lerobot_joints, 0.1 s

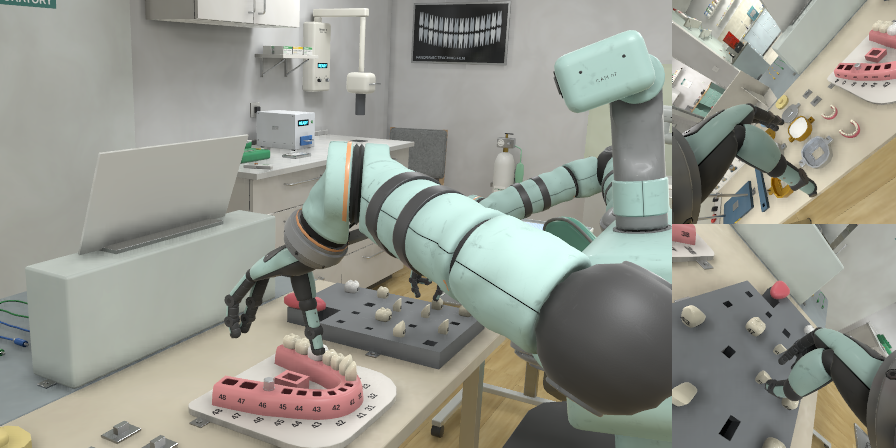R joints 81 98 -86 122 74 -53 75, 486 -353 84, 0 1 -100, 100 -2 0, 16, tips 13 19 104, 13 59 105, 6 36 62. L joints 99 131 -68 137 124 -78 57, 348 370 267, 0 0 -100, -100 0 0, 81, tips 13 10 103, 18 -89 104, 3 -90 105. Torso joints 219. Base. Camera -63 947 556, 50 -84 -23, -86 -52 2
{"right_j1.pos": 81.5, "right_j2.pos": 98.1, "right_j3.pos": -85.5, "right_j4.pos": 121.7, "right_j5.pos": 74.1, "right_j6.pos": -52.7, "right_j7.pos": 75.0, "right_grip.pos": 20, "right_thumb_x.pos": 12.6, "right_thumb_y.pos": 19.2, "right_thumb_z.pos": 103.9, "right_index_x.pos": 13.1, "right_index_y.pos": 59.2, "right_index_z.pos": 105.1, "right_middle_x.pos": 5.5, "right_middle_y.pos": 36.4, "right_middle_z.pos": 61.9, "left_j1.pos": 99.4, "left_j2.pos": 130.9, "left_j3.pos": -67.9, "left_j4.pos": 137.3, "left_j5.pos": 123.7, "left_j6.pos": -77.6, "left_j7.pos": 56.5, "left_grip.pos": 100, "left_thumb_x.pos": 12.7, "left_thumb_y.pos": 10.3, "left_thumb_z.pos": 103.3, "left_index_x.pos": 17.8, "left_index_y.pos": -89.0, "left_index_z.pos": 104.3, "left_middle_x.pos": 3.4, "left_middle_y.pos": -89.5, "left_middle_z.pos": 105.2, "t1.pos": 218.7, "forward.pos": 0.0, "left.pos": 0.0, "turn_left.pos": 0.0}

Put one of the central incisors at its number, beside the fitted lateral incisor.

{"right_j1.pos": 81.0, "right_j2.pos": 97.7, "right_j3.pos": -85.6, "right_j4.pos": 121.6, "right_j5.pos": 73.1, "right_j6.pos": -52.4, "right_j7.pos": 75.5, "right_grip.pos": 20, "right_thumb_x.pos": 12.8, "right_thumb_y.pos": 19.7, "right_thumb_z.pos": 104.0, "right_index_x.pos": 13.1, "right_index_y.pos": 59.1, "right_index_z.pos": 105.1, "right_middle_x.pos": 5.5, "right_middle_y.pos": 36.4, "right_middle_z.pos": 62.0, "left_j1.pos": 99.4, "left_j2.pos": 130.8, "left_j3.pos": -67.9, "left_j4.pos": 137.3, "left_j5.pos": 123.6, "left_j6.pos": -77.6, "left_j7.pos": 56.6, "left_grip.pos": 100, "left_thumb_x.pos": 12.7, "left_thumb_y.pos": 10.3, "left_thumb_z.pos": 103.3, "left_index_x.pos": 17.8, "left_index_y.pos": -89.0, "left_index_z.pos": 104.3, "left_middle_x.pos": 3.4, "left_middle_y.pos": -89.5, "left_middle_z.pos": 105.2, "t1.pos": 218.7, "forward.pos": 0.0, "left.pos": 0.0, "turn_left.pos": 0.0}
